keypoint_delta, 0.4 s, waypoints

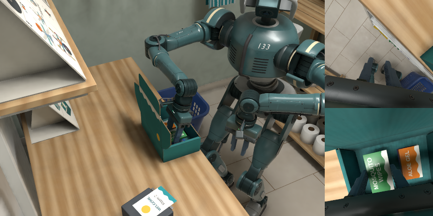R 25 922 958, -23 97 -9, -40 -1 92, 54. L 254 906 858, -6 100 -5, -80 -2 60, 28. Base. Camera 1840, -1 64 77, 100 2 0

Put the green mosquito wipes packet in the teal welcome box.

R500532500497500505502501495 L500500500 B500500500
